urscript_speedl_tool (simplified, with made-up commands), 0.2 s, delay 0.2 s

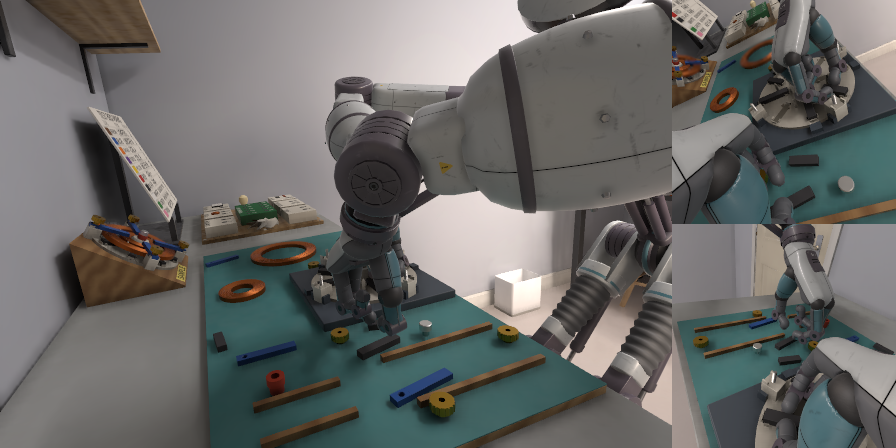R 87 277 638, 33 93 -18, -50 0 -86, 1, tips 24 42 133, 27 71 135, 9 56 79. L 31 270 462, 14 99 -8, 52 -14 -84, 6, tips 24 -39 133, 26 -77 135, 9 -54 92. Base. Camera 313, -2 25 97, 100 9 0

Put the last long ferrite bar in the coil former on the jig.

right: speedl(in_tool([0.000, 0.000, 0.000, 0.00, 0.00, 0.00]), a=5)
right: rq_move(255)
right: set_thumb([0.000, 0.000, 0.000])
right: set_index([0.000, 0.000, 0.000])
right: set_middle([0.000, 0.000, 0.000])
left: speedl(in_tool([0.001, -0.006, 0.036, 0.00, 0.00, 0.00]), a=5)
left: rq_move(240)
left: set_thumb([0.000, -0.005, 0.000])
left: set_index([0.000, 0.000, 0.000])
left: set_middle([0.000, 0.000, 0.000])
set_base([0.000, 0.000, 0.00])
